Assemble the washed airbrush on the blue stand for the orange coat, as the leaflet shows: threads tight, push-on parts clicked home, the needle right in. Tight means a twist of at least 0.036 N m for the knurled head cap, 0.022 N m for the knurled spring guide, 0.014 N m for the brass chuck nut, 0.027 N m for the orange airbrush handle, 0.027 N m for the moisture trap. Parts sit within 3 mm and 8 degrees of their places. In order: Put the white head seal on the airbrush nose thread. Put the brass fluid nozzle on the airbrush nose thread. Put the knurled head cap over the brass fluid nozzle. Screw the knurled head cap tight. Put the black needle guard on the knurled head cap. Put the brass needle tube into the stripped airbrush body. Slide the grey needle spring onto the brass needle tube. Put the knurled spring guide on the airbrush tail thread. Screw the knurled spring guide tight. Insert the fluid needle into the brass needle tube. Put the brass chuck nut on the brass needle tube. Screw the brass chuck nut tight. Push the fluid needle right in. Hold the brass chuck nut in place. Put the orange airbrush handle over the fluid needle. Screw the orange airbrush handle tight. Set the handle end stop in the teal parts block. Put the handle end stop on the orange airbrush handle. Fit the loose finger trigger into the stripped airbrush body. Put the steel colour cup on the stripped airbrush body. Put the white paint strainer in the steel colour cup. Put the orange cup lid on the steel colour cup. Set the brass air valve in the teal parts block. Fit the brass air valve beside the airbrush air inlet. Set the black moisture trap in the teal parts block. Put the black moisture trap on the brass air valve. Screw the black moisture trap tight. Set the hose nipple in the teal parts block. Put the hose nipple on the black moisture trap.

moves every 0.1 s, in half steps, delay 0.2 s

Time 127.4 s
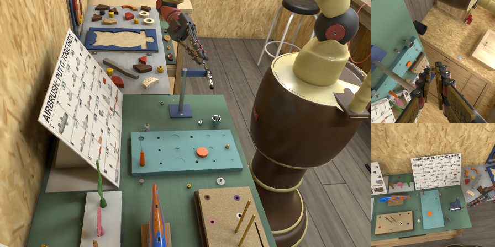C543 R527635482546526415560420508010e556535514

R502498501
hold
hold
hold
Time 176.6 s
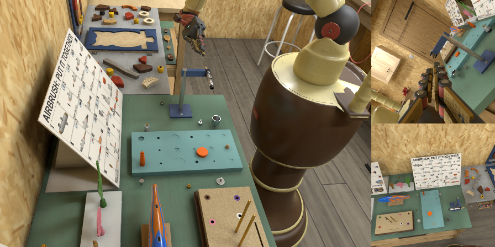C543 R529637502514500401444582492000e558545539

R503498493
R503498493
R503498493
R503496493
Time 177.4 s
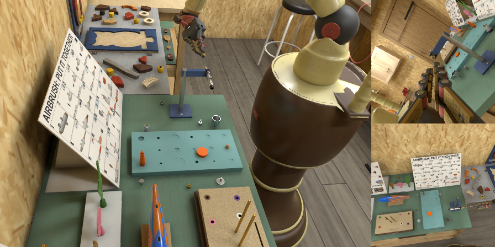C543 R529637499514500401444582492000e557544538

R505496485
R504496486
R504496486
R504498486500498500500
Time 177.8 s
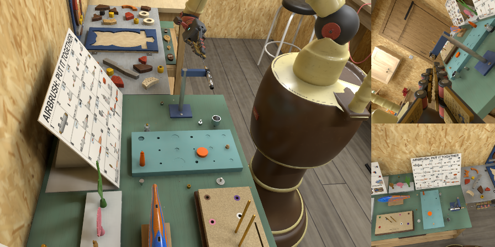C543 R529637497514500401444582492000e557544537

R504498486
R504496486
R504496486
R505496485
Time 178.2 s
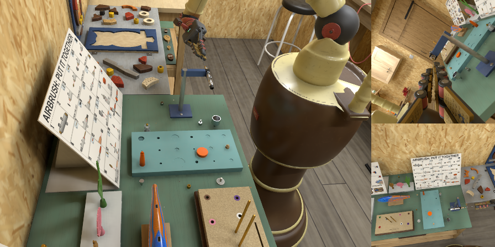C543 R529638495515500401444582492000e556543536

R505498485
R504498486
R504496486
R504496486
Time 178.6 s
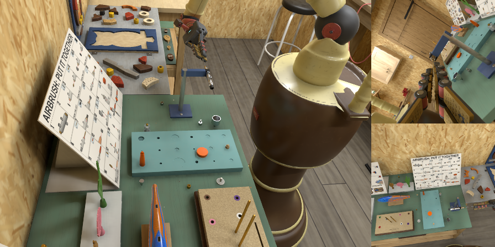C543 R530638492515500401444582492000e556543534

R504496486
R504498486
R504498486
R505496485
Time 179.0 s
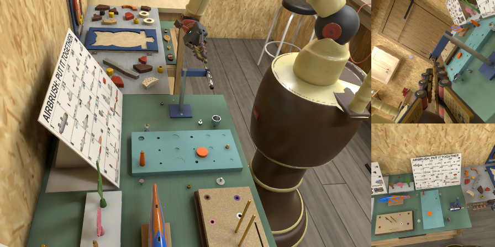C543 R530637490515500401444582492000e556542533

R504496486
R504496486
R504498486
R505498485
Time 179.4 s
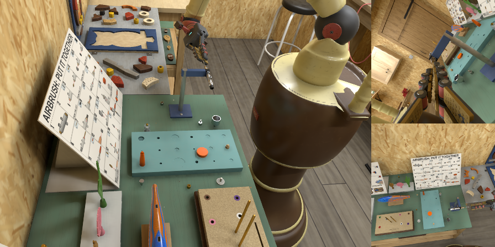C543 R530637487515500401444582492000e556541532

R505498485
R504496486
R504496486
R504496486
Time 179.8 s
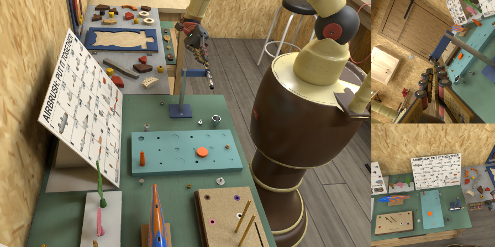C543 R531638485515500401444582492000e555541531

R504496486
R504496486
R504498486
R504498486
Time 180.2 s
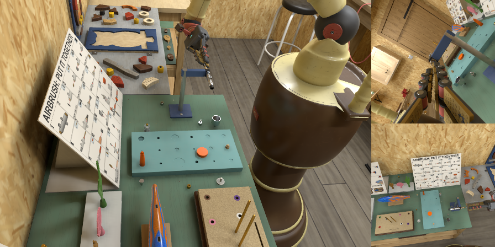C543 R531637482515500401444582492000e555540529

R504498486
R505496485
R505496485
R504496486
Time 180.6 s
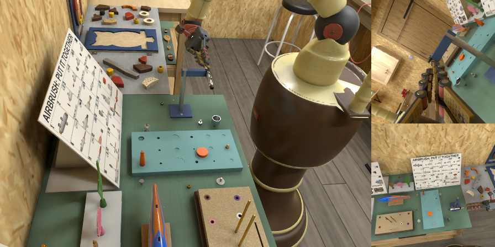C543 R531638480515500401444582492000e555540528

R504498491
R503498493
R503496493
R503496493
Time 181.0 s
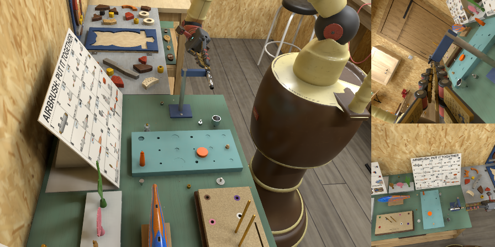C543 R532638478515500401444582492000e554540527

R503496493
Re491500500
hold
R504498497
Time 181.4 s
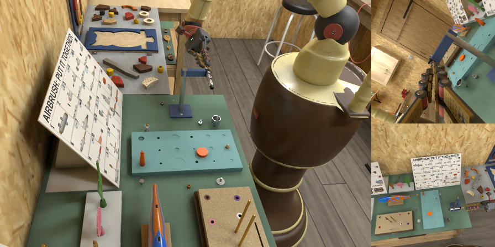C543 R532638478515500401444582492000e554539526

hold
hold
R502496496
hold
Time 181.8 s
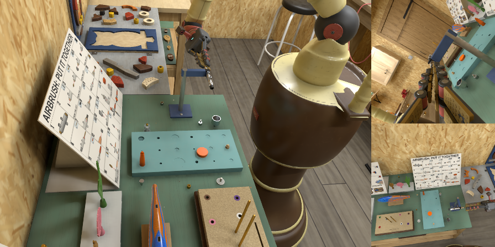C543 R532638478515500401444582492000e554540527

hold
R504496497500500500514
R504496497500500500504
hold
hold
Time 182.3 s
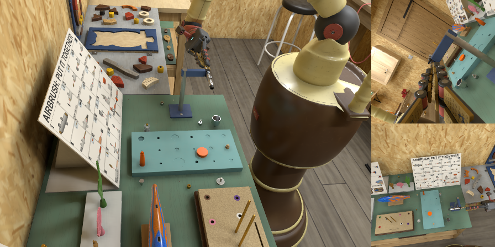C543 R532638478515500401444582492000e554539526

hold
hold
hold
hold
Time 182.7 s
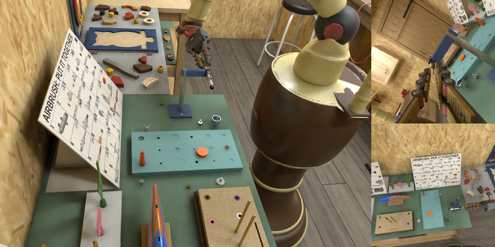C543 R532637477515500401444582492010e554539526

hold
R503498499
R502498501
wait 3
R499498517
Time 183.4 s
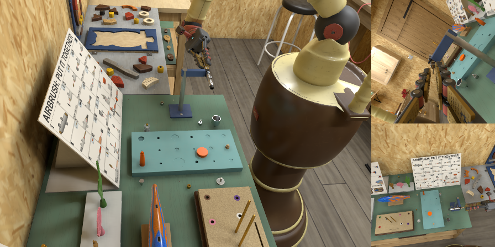C543 R532638478515500401444582492010e554540527

R494498537500500500511
R474502545504500502500
R453506535506498505500
R423514508516494512500
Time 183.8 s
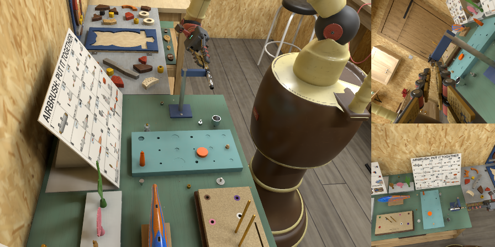C543 R531638483515500401444583492010e554540529

R407522477525490516500
R402522445532488522500
R413522426536486523500
R430520410540486528500
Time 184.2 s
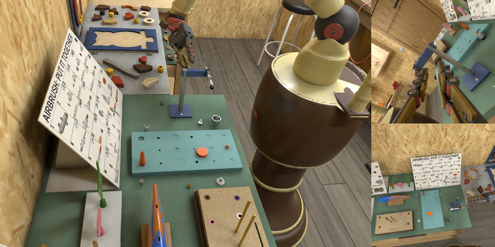C543 R515642483520514403438578499021e550542526

R446520398544486529500
R466518389544484529500
R482518383544484529500
R497516384545484527500
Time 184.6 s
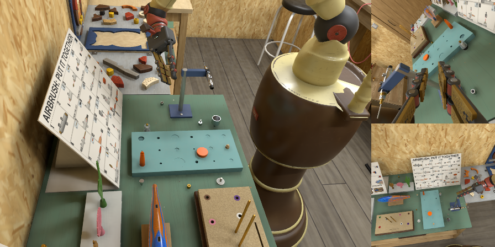C543 R502646468524539411426566509021e546535508

R508514383543484527500
R517512384541484526500
R525514386539484525500
R529514390536484521500
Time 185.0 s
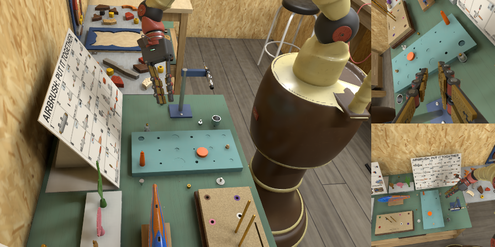C543 R500651441524571433412545516021e552523486

R533514392535484521500
R535514393535484521500
R539514392535484521500
R543516394533482520500
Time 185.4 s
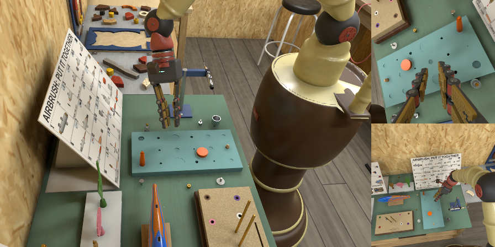C543 R506655418518588456405527515021e561515466

R544520397531482519500
R543522399529482518500
R542524405527482517500
R537524416525480514500
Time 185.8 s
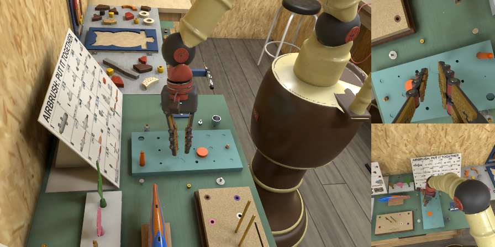C543 R514659396509598480401511507021e569513447

R529526432521480512500
R519532458514484509500
R509532480506488505500
R505522498
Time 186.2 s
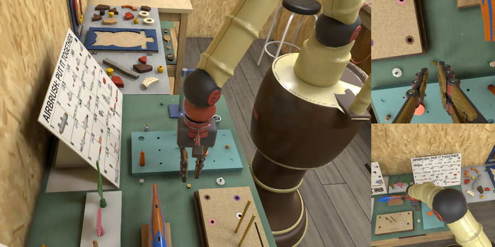C543 R521665380501600498400501494021e574518430

R502506501500498500500
hold
hold
hold
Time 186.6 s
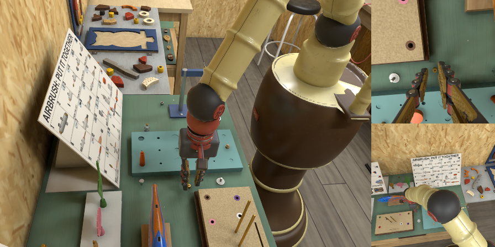C543 R521669378500600500400500491021e574521426

hold
hold
R501496507
hold
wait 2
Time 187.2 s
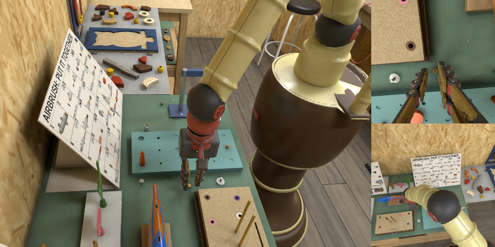C543 R521669378500600500400500491021e574522426

R497504501
R495514502499500502500
R496518503
R499516502
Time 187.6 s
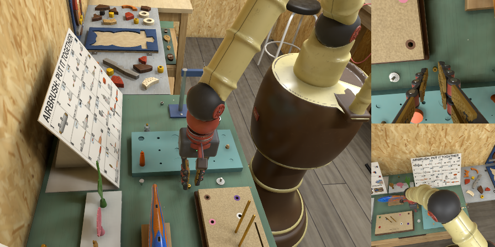C543 R521670379500600500400500491021e573522426

R502506501
R504502502
hold
hold
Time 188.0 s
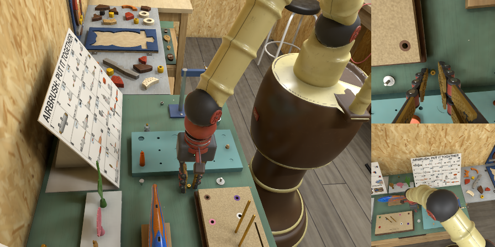C543 R520673379500600500400500491021e572524425

R501496503500500500487
hold
hold
hold
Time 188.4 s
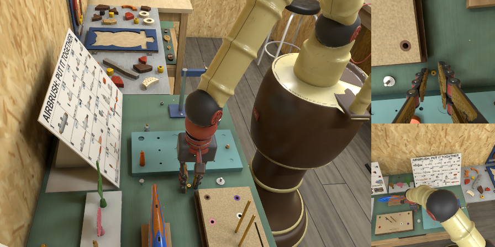C543 R520674379500600500400500491021e572524424

hold
hold
hold
R502496501500500500497
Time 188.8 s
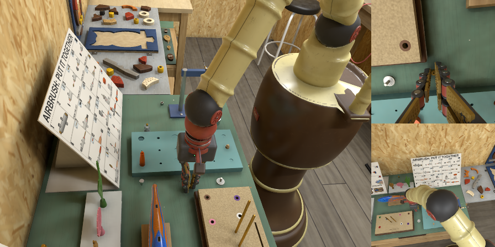C543 R520674379500600500400500491008e572524424

hold
hold
hold
hold
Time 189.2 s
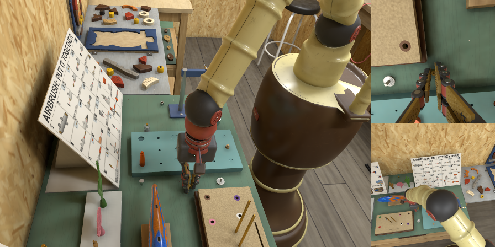C543 R520674379500600500400500491007e572524424

R501476503
R502458505497498501500
R500448515488494503500
R502454534478490505500
R497448563470488508500
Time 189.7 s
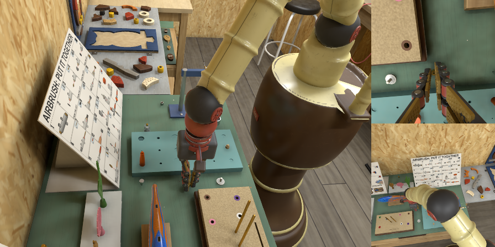C543 R520670379500600500400500490007e573522426

R498440585466488506500
R500436599466488506500
R502438600467488504500
R504440599469488505500
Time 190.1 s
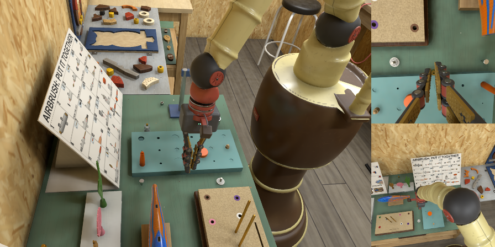C543 R520660389496598481402493483007e578511441

R505440597470488503500
R507440598468488503500
R506440600468486503500
R510440602466486502500
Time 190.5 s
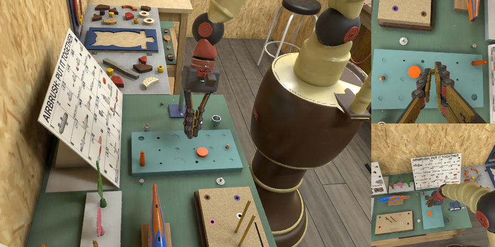C543 R520648409495591458404485478007e585503462

R512442603466488502500
R514444603464488501500
R515446604462488502500
R517450605460486501500
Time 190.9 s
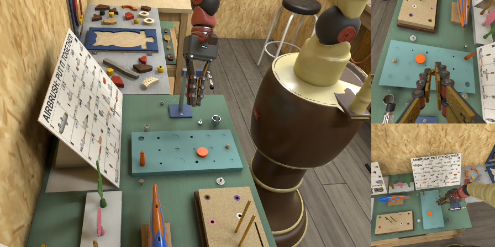C543 R521636430497578438406477475007e590501477

R521456607457486502500
R522464609455484501500
R523474612451484501500
R520490613449484500500
